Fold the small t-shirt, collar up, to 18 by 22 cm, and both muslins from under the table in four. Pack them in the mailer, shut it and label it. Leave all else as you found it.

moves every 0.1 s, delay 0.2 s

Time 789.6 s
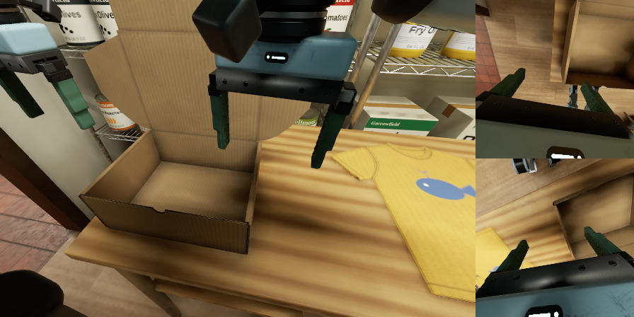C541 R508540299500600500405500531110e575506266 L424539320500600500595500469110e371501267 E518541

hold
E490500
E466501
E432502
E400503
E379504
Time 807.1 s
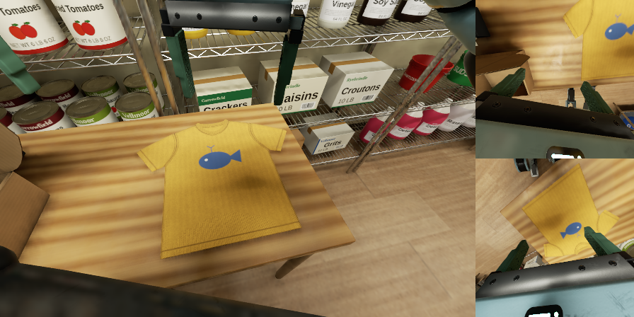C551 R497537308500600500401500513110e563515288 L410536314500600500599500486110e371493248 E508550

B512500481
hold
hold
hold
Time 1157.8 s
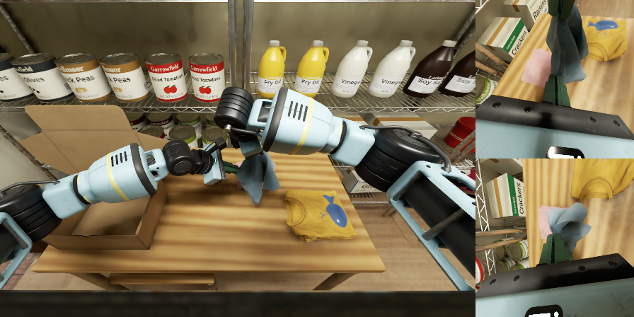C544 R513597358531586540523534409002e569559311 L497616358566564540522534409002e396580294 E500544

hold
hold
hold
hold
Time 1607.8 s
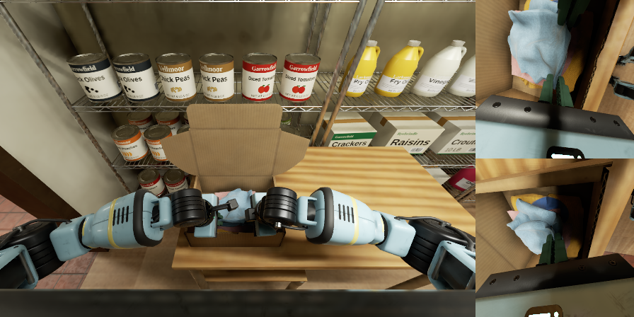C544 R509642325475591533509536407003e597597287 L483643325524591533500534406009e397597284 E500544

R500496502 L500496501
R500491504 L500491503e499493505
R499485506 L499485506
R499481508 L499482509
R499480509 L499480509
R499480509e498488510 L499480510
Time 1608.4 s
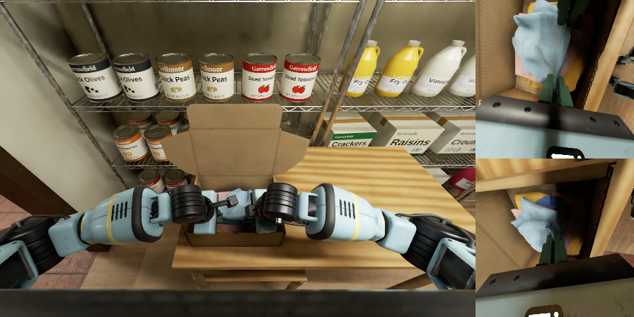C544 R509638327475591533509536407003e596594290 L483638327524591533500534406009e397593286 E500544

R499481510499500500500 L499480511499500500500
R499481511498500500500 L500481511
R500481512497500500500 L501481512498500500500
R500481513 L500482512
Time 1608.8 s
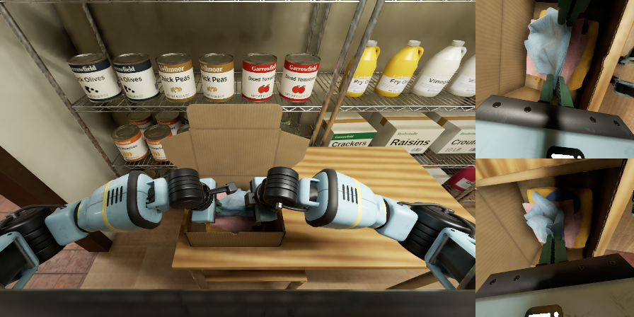C544 R508629331476591532509535407003e595589293 L482630331524592532500533406009e397589290 E500544

R500481511498500500500 L500481512498499500500
R500481509498500500500 L500482509498500500500
R500480506497499500500 L500480507497500500500
R500479503496499500500 L500479504496500500500
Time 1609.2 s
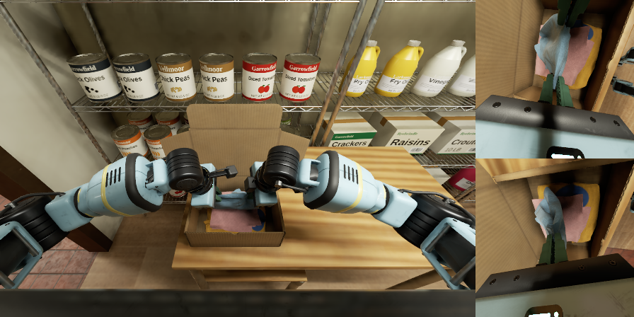C544 R508621336476592529509532406003e593585297 L483622336524592530501530405009e399585294 E500544

R500479501496500500500 L500479502496500500500
R500478501496500500500 L500478500495500500500
R500478500495499500500 L500478500495500500500
R500478500495499499500 L500478500495500500500
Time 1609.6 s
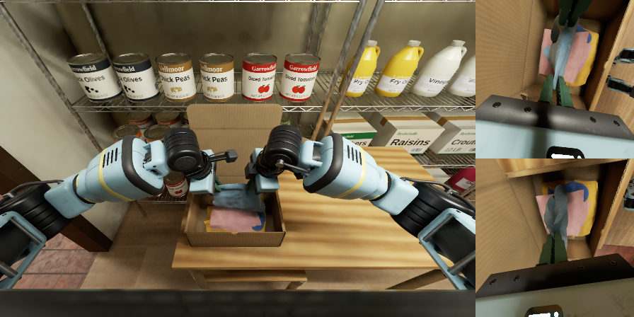C544 R508612338475594524510527404003e591581300 L483613338524594525501525403009e401580297 E500544

R500479499495499499500 L500480499494500500500
R500479497494499500500 L500479498494500500500
R500479494494499500500 L499480494494500501500
R500479490494499500500 L500479490494500501500
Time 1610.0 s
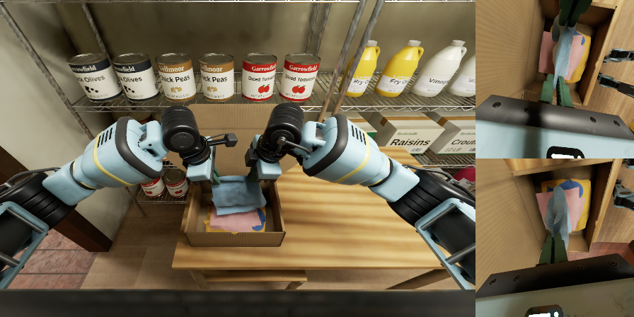C544 R508603337476596517511520403003e589576303 L483603337524596517501517401009e403576300 E500544

R500480486494499500500 L500480486493500500500
R500481483493499500500e499488504 L500481484493500500500e501489504
R500482482493499500500e502483504 L500483482493500500500e498485503
R500485481493499500500e505480503 L500484480493500500500e495481503
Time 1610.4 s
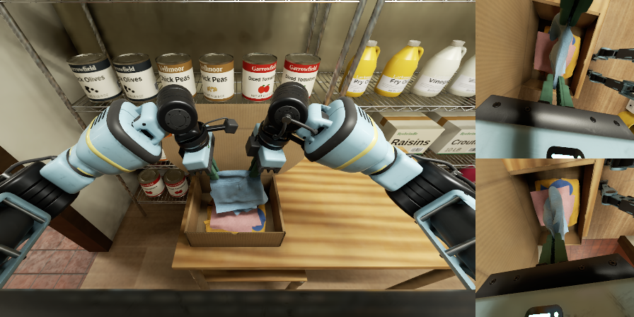C544 R508594333475597507513511401003e588571305 L483595332524597507501507400009e404571302 E500544

R500489480493499500500e506481502 L500488480492500500500e493481502
R500492479493499500500e506484502 L500492480492500500500e494484501
R500494479492499500500e504490501 L499494478492500500500e495491500
R500495477492498500500e504492500 L500496476492500500500
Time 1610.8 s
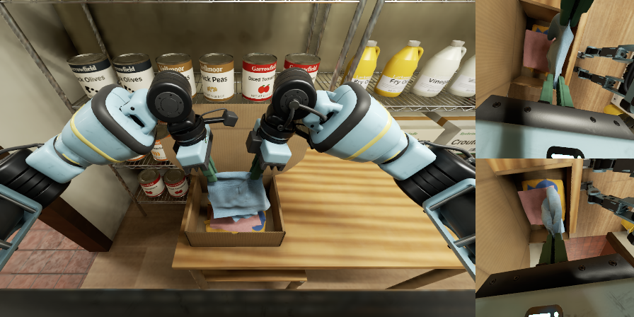C544 R508588324476597497514501401003e590563306 L483589324524597497501497400009e402564303 E500544

R500496475492498500500e505491500 L500497475491500500500
R500496473492499500500e505493499 L500496474491500500500
R501498474491499500500e505493499 L500497474491500500500
R500497476492499500500e506491499 L500498475492500500500
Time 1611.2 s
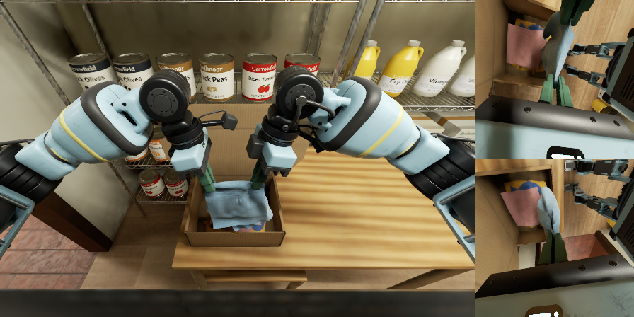C544 R508586314476596485516489402003e592560306 L483587314524596485501485401009e401564303 E500544

R500500479492499500500e504496499 L500501478492500500500
R500502481493499500500 L500502482493500500500
R500510484493499500500 L500509485494500500500
R500516487494500500500 L500516486495500500500
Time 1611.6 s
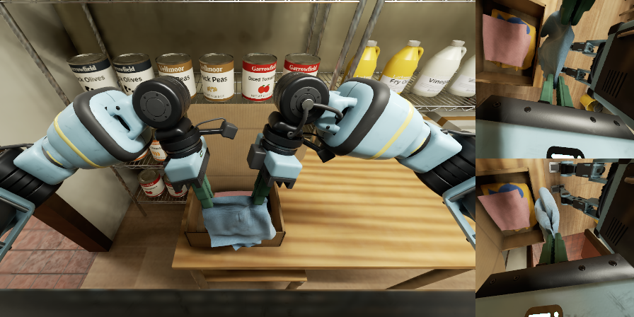C544 R509586304476594474517478404003e594558306 L483586304524594474501473404009e401565302 E500544

R500516490496500500500 L500517490496500500500
R500513493498500501500 L500513493497500500500
R500508497 L500507497
R501503499499500500500
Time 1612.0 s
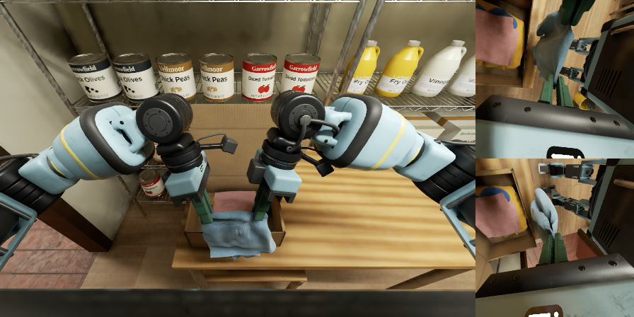C544 R509592299476592467518471406003e595563304 L483592299524592468501467406009e400570300 E500544

L500500500
hold
hold
hold
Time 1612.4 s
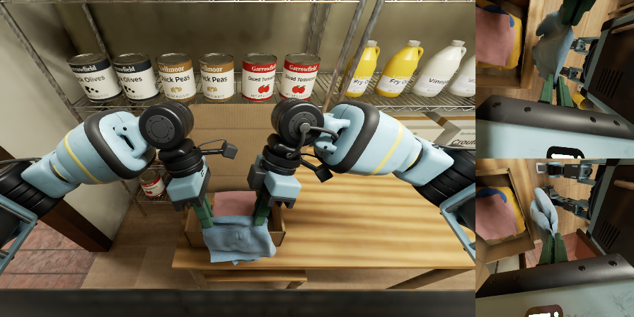C544 R509593298476591466518470406003e595564304 L483593298524591467501466406009e400571300 E500544

hold
hold
hold
hold
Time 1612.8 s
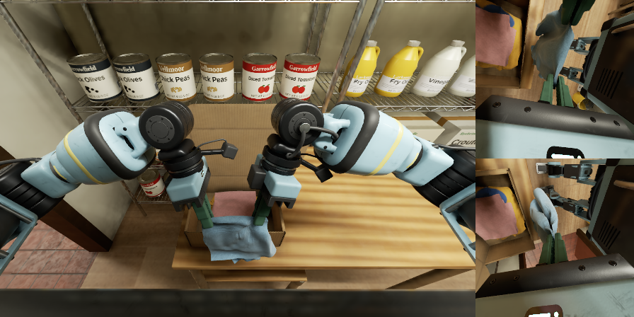C544 R509593298476591466518470406003e595564304 L483593298524591467501466406009e400571300 E500544

hold
hold
hold
hold
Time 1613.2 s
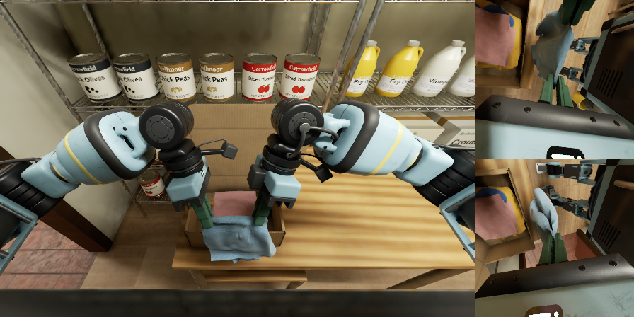C544 R509593298476591466518470406003e595564304 L483593298524591467501466406009e400571300 E500544

hold
hold
hold
hold
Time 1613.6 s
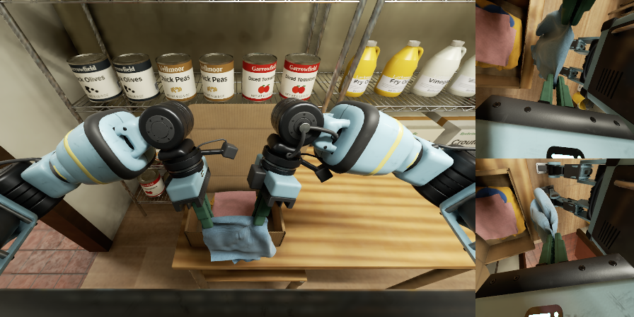C544 R509593298476591466518470406003e595564304 L483593298524591467501466406009e400571300 E500544

R500504500 L500504500
R500508500 L500508500
R500513500 L500513500
R500516500 L500516500
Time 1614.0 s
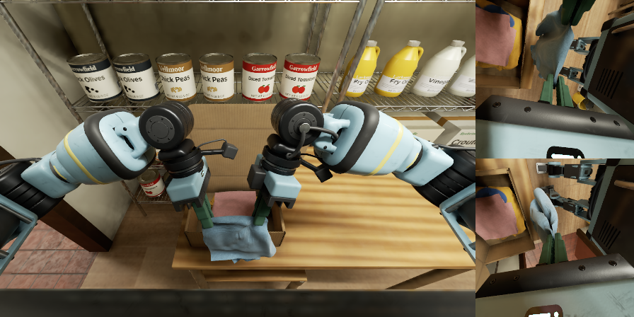C544 R509594298476591466518470406003e595565304 L483594298524591467501466406009e399572300 E500544

R500517500 L500517500
R500516500 L500516500
R500516500 L500516500
R500515501 L500516500
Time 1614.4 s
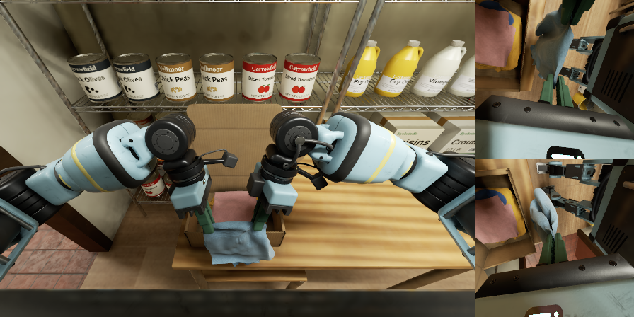C544 R509601298476591466518470406003e596568303 L483601298524591467501466406009e399575298 E500544

R500515500 L500515500
R500514500 L500514500
R500513500 L500513500
R500513502501500500500 L500513501
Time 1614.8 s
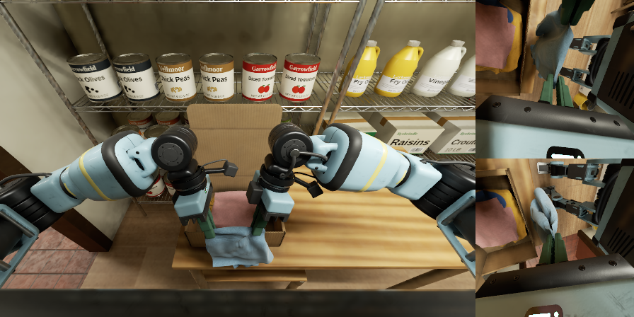C544 R509607298476591466518470406003e596571301 L483608298524591467501466406009e398578296 E500544

R500513504502501500500 L499513504501500500500
R500512507 L499512508502500500500
R500511511502501500500 L500511512503500500500
R500511514 L501511514
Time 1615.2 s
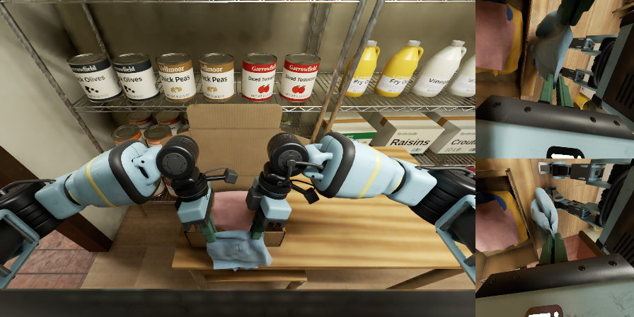C544 R509613300476592468517472406003e596574301 L483613299524592468501467406009e398581295 E500544

R500510515502500499500 L500510515502500500500
R500509515502500499500 L500509515502500500500
R500507516503501500500 L500507515503500500500
R500506515503501500500 L500507515504500500500
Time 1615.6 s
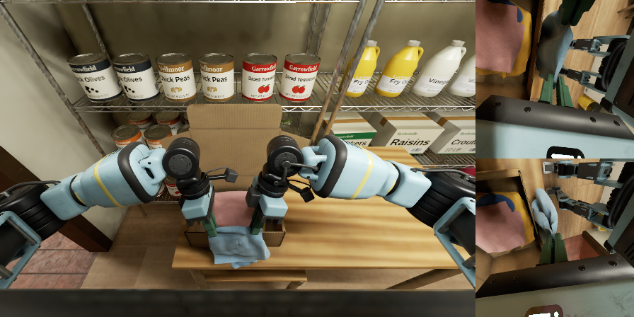C544 R509617305476593470517474405003e595575301 L483618305524592471501470405009e399581295 E500544

R500505515504501500500 L500506515504500500500
R499505516504501500500 L500505515504500500500
R500505516504501500500 L500504516505500500500
R500504516504501500500 L500504517505500500500
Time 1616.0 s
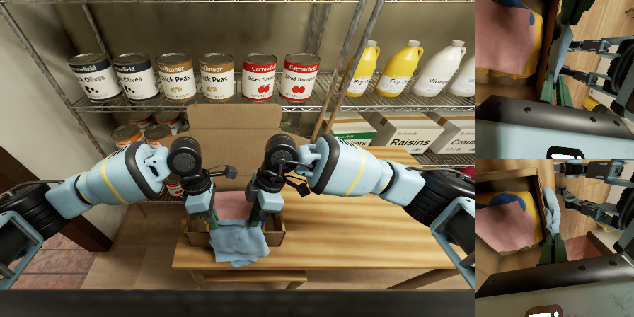C544 R509620312476594475515478404003e594575301 L483621312524594475501474403009e400581296 E500544

R500503516504501500500 L500503517504500500500
R500504517504501500500 L500504517504500500500
R500504517505501500500 L500504516505500500500
R500504517505501500500 L500504516505500500500
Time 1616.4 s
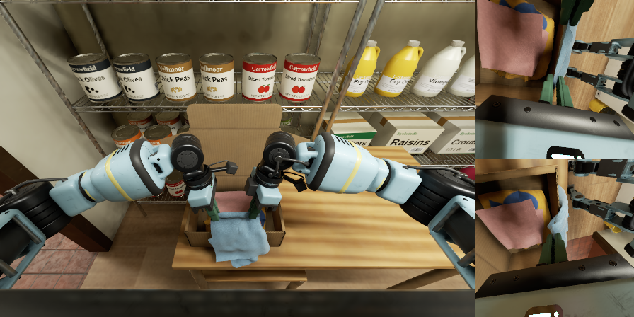C544 R509622319476595481514484402003e593574302 L483622319524595481501480402009e401581297 E500544

R500504516505501500500 L500504517506500500500
R500505516506501500500 L500505517506500500500
R500505517508501500500 L500506517508500500500
R500505517508501500500 L501506517509500500500
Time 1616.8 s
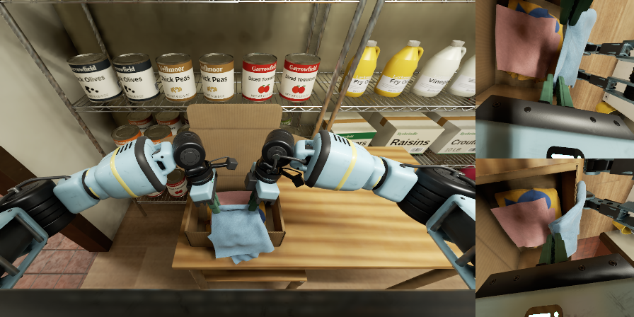C544 R509624326476596488512491401003e592574302 L482624326524596489501488401009e402581297 E500544

R500506517508502500500 L500506516509500500500
R500506517508502500500 L500506516508500500500
R500507516509501500500 L499506516508500500500
R499507516509501500500 L500506516509500499500
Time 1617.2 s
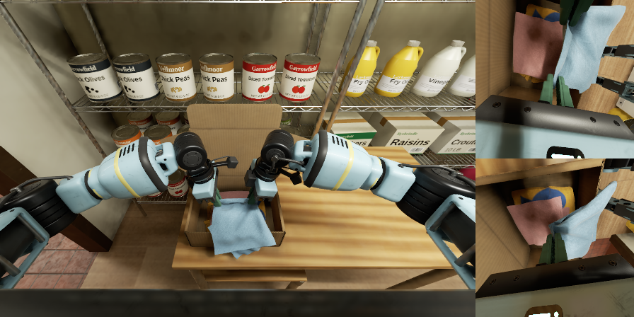C544 R508626333476597500510502401003e592575302 L483627333524597501501500400009e402581297 E500544

R500507515509501500500 L500507516509500500500
R500507515509500500500 L500507515509500500500
R500508515509500500500 L501508514509500500500e499500500
R500509514509500500500 L500509514509500500500
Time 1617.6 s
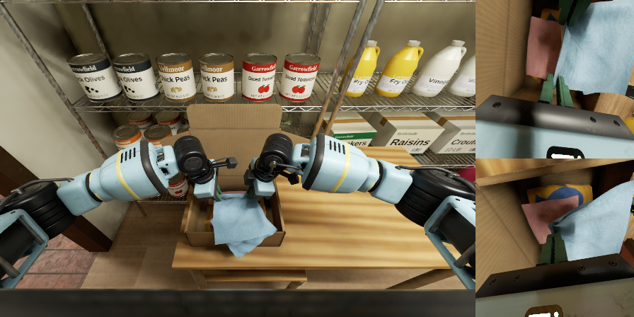C544 R508629340476596513509515402003e592576302 L482629340524596513501513401009e402582297 E500544

R500509513509500500500 L500508514509500500500
R500508514509500500500 L500509513509500500500
R500509513509501500500 L500510513509500500500
R500511512508501500500 L500510512509500500500
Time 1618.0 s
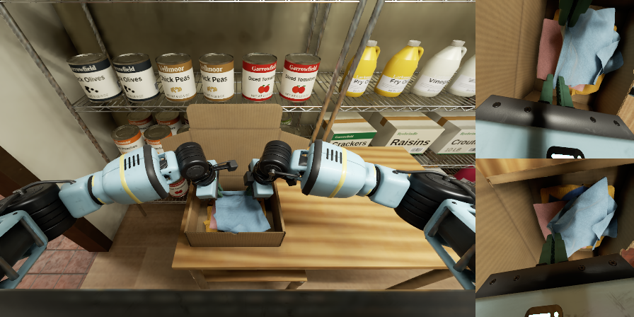C544 R508633346475594525510528405003e592578301 L483633346524594525501526403009e402583296 E500544

R501512511508500500500e499503499 L500511511508500500500
R500511511508500500500 L500511510507500500500
R500509509506500500500 L500510508506500499500
R500507506504500500500 L500507506504500499500
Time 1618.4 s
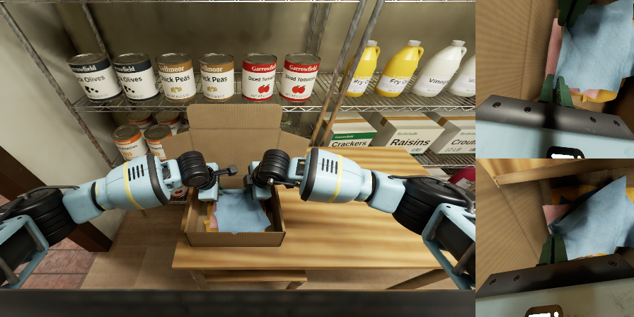C544 R508638351476590536509540409003e592580300 L482638351523590537501538407009e402586295 E500544

L500504503502500500500
hold
L500500500
R500501500
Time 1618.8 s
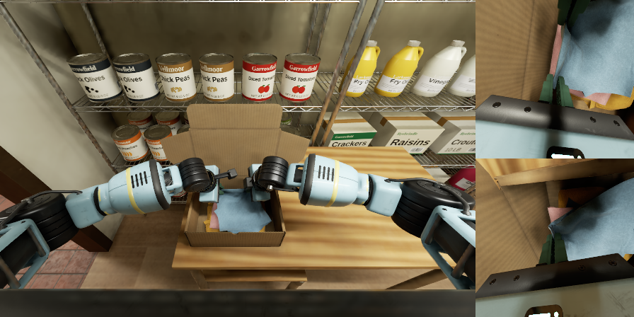C544 R508640353476588541509544411003e591581300 L483640353524588541501542409009e402587294 E500544

hold
hold
R499500501501500500500 L499500501501500500500
R497500502503500500500 L497500503503500500500
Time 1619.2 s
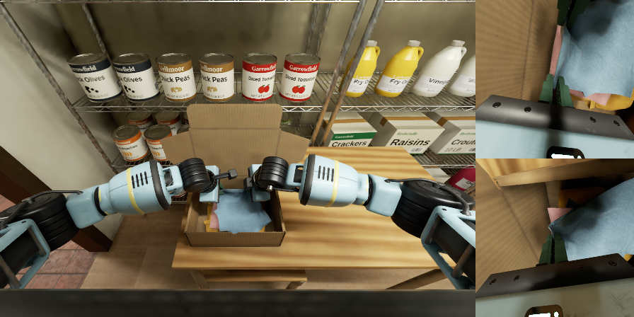C544 R508640353476588541509544411003e591581300 L482640353524588541501542409009e402587294 E500544

R495500504504500500500 L496501504504500500500
R494501505505500500500 L495502505505500500500
R494501506506500500500 L494502505506500500500
R495502506506500500500 L494502505506500500500
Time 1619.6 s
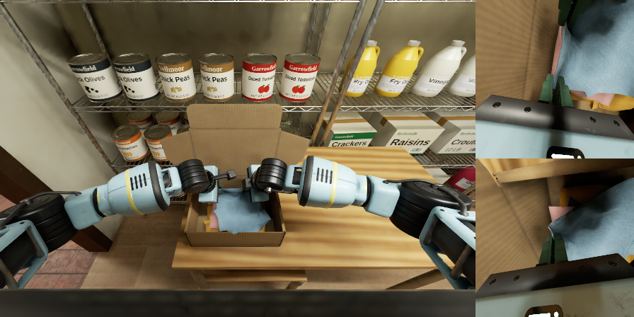C544 R507640355476586545509548413003e590582300 L481640354524586545501546411009e401588293 E500544

R495501506506500500500 L495501506506500500500
R496502506506500500500 L496502506506500500500
R497502505505500500500 L497502505505500500500
R498502503504500500500 L498502503504500500500
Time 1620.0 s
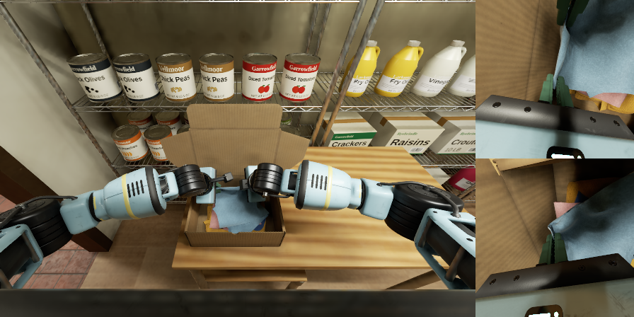C544 R504641357476582552509555417003e588584300 L479641357524582552501554416009e399589291 E500544

R498501502
L499500501
hold
hold
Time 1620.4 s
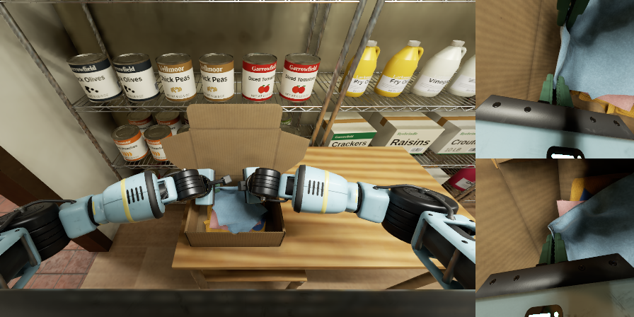C544 R504642358476579556509559420003e587585299 L478642358524579556501558418009e398590290 E500544

hold
R500500500501500500513 L500500500501500500510
R500500501502500500521e501505497 L500500500501500500515
R501500500e501505497 L500500499501500500500
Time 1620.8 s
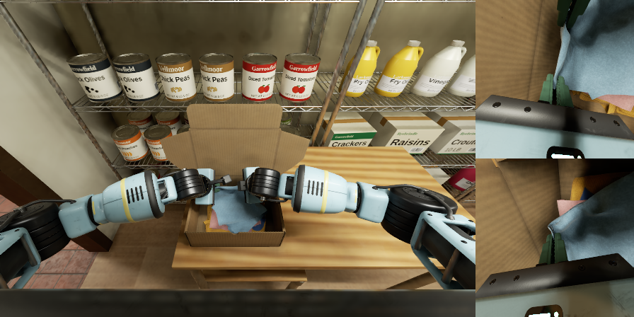C544 R504642358476579556509559420004e587585299 L478642358524579556501558418009e398590290 E500544

R501500498
R500497498 L500498499
R500495498 L500496498
R500490499 L500490499
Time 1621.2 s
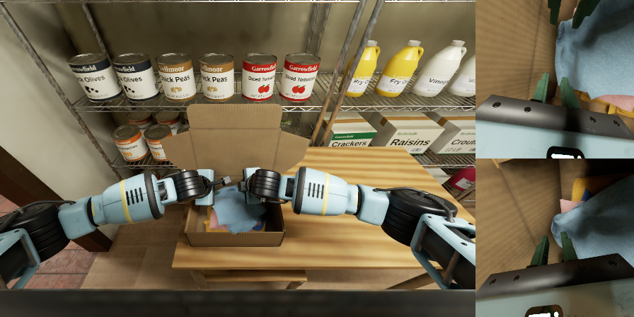C544 R504641358476578557509560421024e588587298 L478642358524579557501559419024e398590290 E500544

R500485500499500500504 L500485500500500500504
R500480499498500500500 L500480499498500500500
R500477496496500500504 L499478496495500500504
R502475489492500500500 L498474489491500500500
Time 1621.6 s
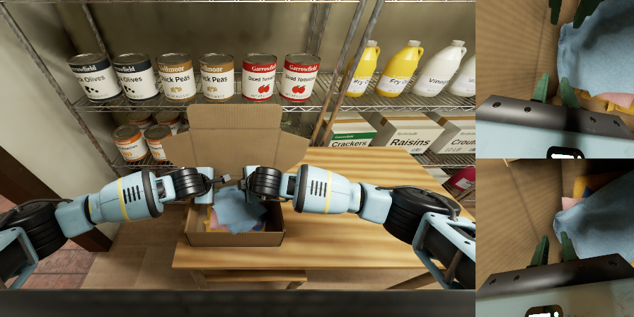C544 R504636358476579556509560420028e589584299 L478637358523579557501559419028e397587291 E500544

R504473482487500500500e507480506 L496473482488500500500
R507475474485500500500e509480505 L493475474486500500500
R508478468484500500504e511484502 L491479469484500500504
R509485467484500500500 L491485467484500500500
